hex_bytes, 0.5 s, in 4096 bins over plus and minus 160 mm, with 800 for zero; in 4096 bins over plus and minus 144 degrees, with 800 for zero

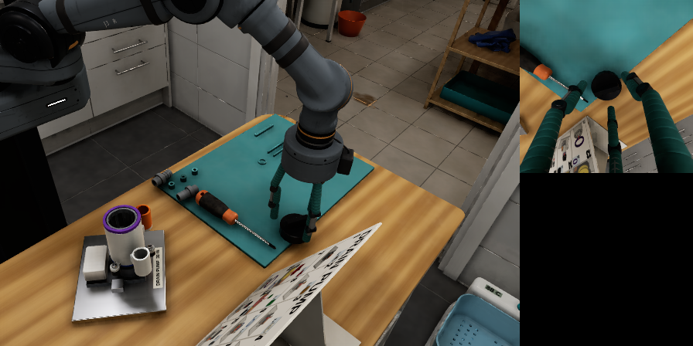R 127 622 587, 0 100 0, 67 0 75, 78. Base. Camera 672, 5 65 75, 100 -8 0

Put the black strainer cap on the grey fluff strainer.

8037FD91E800800800636800800800
